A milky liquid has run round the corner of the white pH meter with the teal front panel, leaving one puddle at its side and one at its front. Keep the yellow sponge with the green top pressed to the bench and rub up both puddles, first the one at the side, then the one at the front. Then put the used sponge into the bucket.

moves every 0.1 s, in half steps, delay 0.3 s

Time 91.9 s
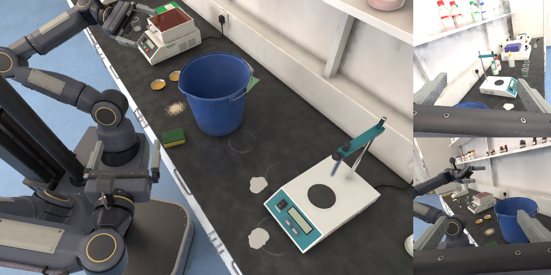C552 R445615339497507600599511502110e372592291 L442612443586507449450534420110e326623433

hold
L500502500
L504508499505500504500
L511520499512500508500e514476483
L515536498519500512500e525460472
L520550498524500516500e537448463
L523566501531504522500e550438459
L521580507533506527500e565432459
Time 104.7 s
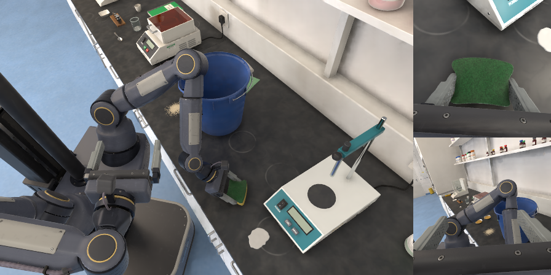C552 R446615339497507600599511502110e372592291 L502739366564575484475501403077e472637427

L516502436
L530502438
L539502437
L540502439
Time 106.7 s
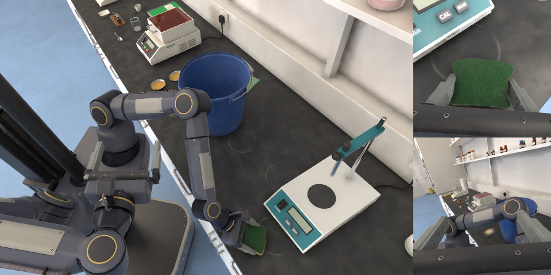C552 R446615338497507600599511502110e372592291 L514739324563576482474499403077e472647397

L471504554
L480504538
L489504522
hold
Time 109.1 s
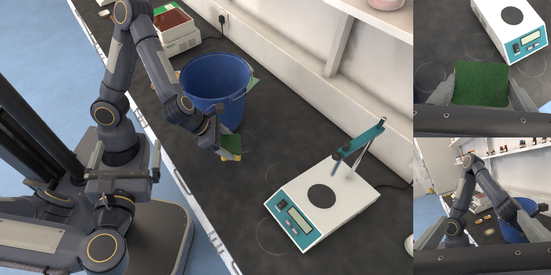C552 R446615339497507600599511502110e372592291 L500683383561579497497499400077e433599445

L489444603499482504500
L488456605501482503500
L490468614501482503500
L490480614501482504500
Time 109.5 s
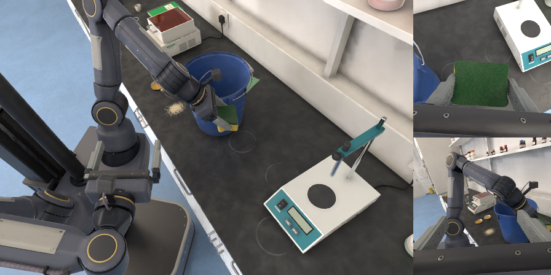C552 R446615339497507600599511502110e372592291 L498668401559581504508499400077e411593450

L489492616501482504500
L489500616501482504500
L489504616501482503500
L488506613501482503500
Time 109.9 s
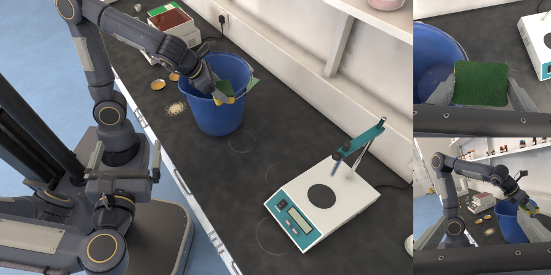C552 R446615339497507600599511502110e372592290 L496661424556582511520499402077e395590447

L487514609501484503500
L489520601501484503500
L491524577501488503500
L493522548
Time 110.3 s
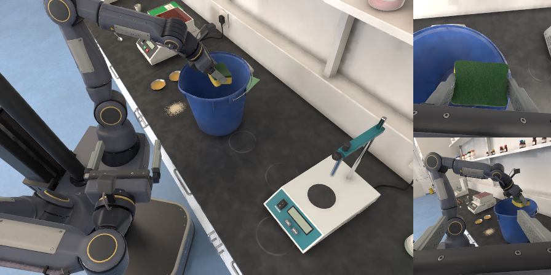C552 R446615339497507600599511502110e372592291 L494662447552584518532500405077e390589445

L495512524500498500500
L496504507500498500500
hold
hold
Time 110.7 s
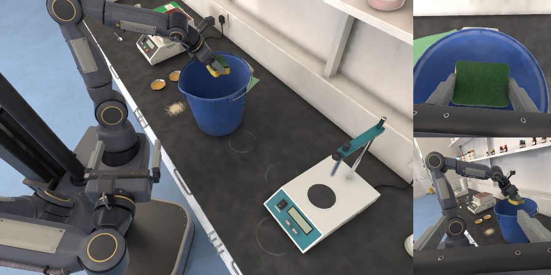C552 R446615339497507600599511502110e372592291 L493667463549584522540501408077e391589445

hold
hold
L498516499499500502500
L498538499498500506500
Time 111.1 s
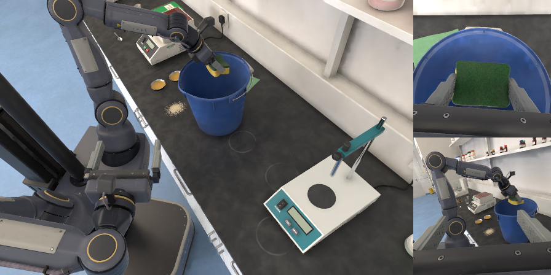C552 R446615339497507600599511502110e372592291 L493668464549584522541501409077e391589445

L498566499497500510500
L496586499495500511500
L496598499494500513500
L496604499494500513500
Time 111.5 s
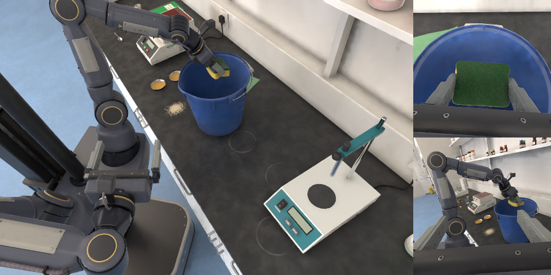C552 R446615339497507600599511502110e372592291 L493671464547585522541501409077e393589445

L496604499494500513500
L494600498494500513500
L494596498495500511500e570534532
L497590497495500511500
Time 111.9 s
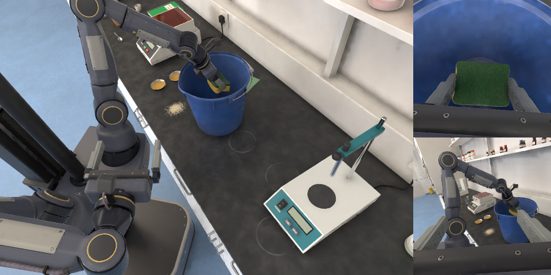C552 R446615339497507600599511502110e372592291 L493691464539590518540501409077e406592451

L497584497495500509500
L499578497496500507500
L498572499496500505500
L497566501498500506500
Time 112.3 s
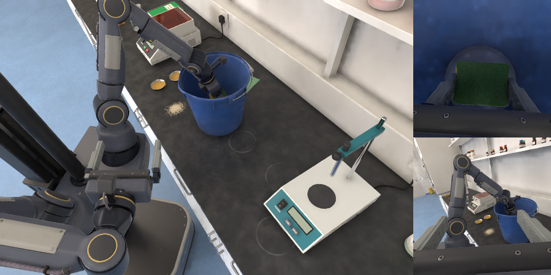C552 R446616339497507600599511502110e372593291 L492712464531594514540501409077e421599457

L498556499499500504500
L498542499499500504500
L496524499
hold
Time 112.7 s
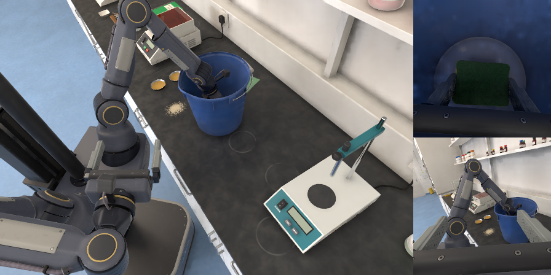C552 R446615339497507600599511502110e372592291 L492727463526596512540500408077e433606460

L498498499
hold
L500498500500500500533
hold
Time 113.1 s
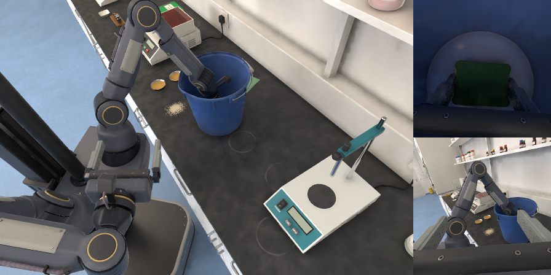C552 R446615339497507600599511502110e372592291 L492734463525596511540500408077e438609461

hold
hold
hold
hold
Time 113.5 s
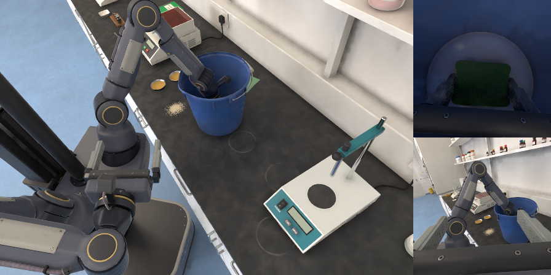C552 R446615339497507600599511502110e372592291 L492733463525596511540500408077e438609461

hold
hold
L497496501501500498500
L497482501501500496500
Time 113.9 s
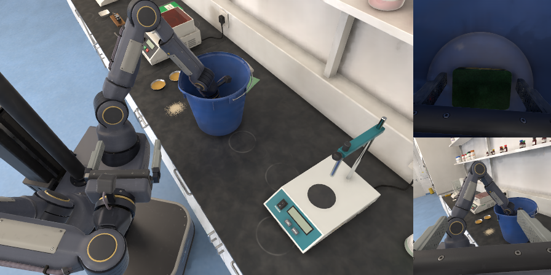C552 R446615339497507600599511502110e372592291 L492733463525596511540501408110e438609461

L498462499500500494500
L501432498502500492500
L500410500505500491500
L500396500505500489500
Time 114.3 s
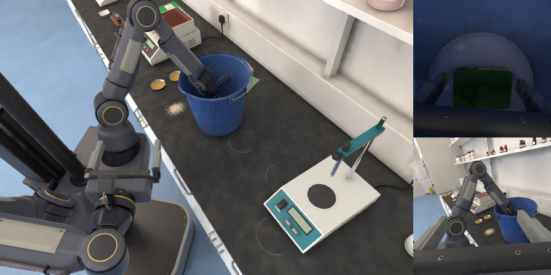C552 R446615339497507600599511502110e372593291 L492732464526596512540500408110e437609460

L497392501506500487500
L498386499506500487500
L500388500506500487500
L500388500504500487500
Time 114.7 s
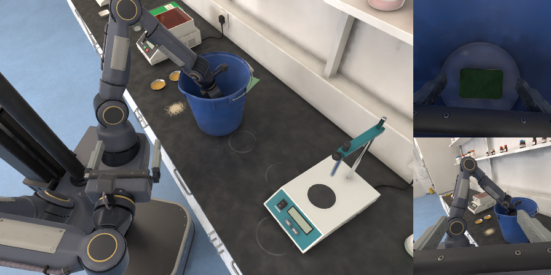C552 R446615339497507600599511502110e372593291 L492713464533593515540500408110e419598456

L500388500504500487500
L494388498506500487500
L487390496507500485500
L468398488507500483500
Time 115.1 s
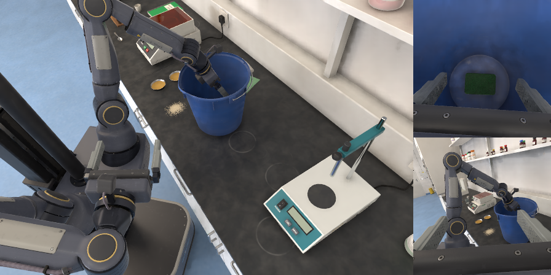C552 R446615339497507600599511502110e372593291 L492692464541590518540500408110e406592451

L450408480508500481500
L434424471508500480500
L428444469508500481500
L441464475504502487500
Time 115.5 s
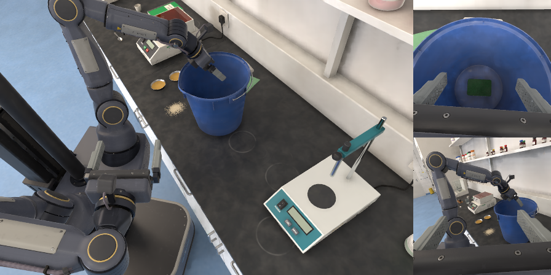C552 R446615339497507600599511502110e372593291 L490670462550584522540500408110e389589443

L461478484503502490500e438520491
L481490494e468512503
L492496500
hold
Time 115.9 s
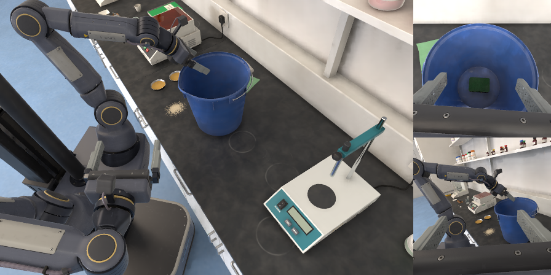C552 R445615338497507600599511502110e372593291 L477657456560575526540500408110e366592434

hold
hold
hold
hold
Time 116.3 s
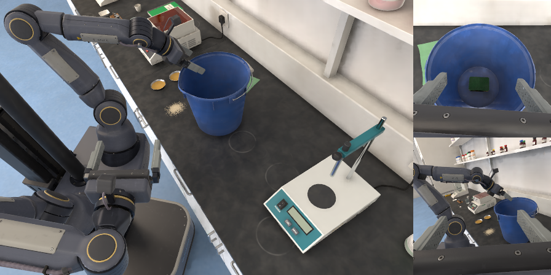C552 R446615339497507600599511502110e372592291 L474656456562574527540500408110e362594434

hold
hold
hold
hold
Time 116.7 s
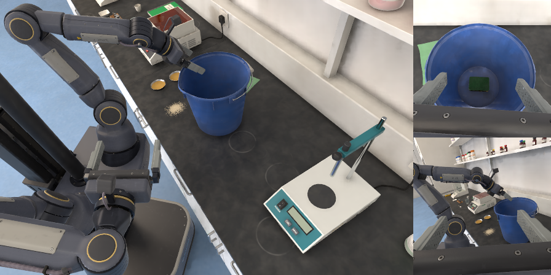C552 R446615339497507600599511502110e372592291 L474656456562574527540500408110e362594434

hold
hold
hold
hold
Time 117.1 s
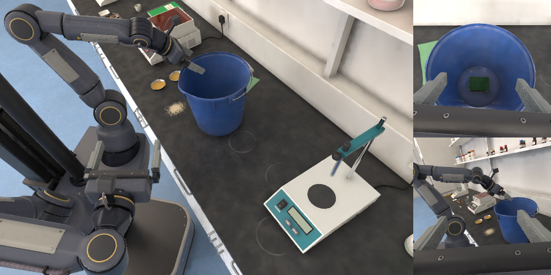C552 R446615339497507600599511502110e372592291 L474656456562574527540500408110e362594434

hold
hold
hold
hold
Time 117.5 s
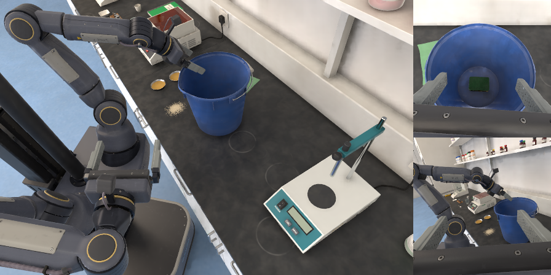C552 R446615339497507600599511502110e372592291 L474656456562574527540500408110e362594434

done
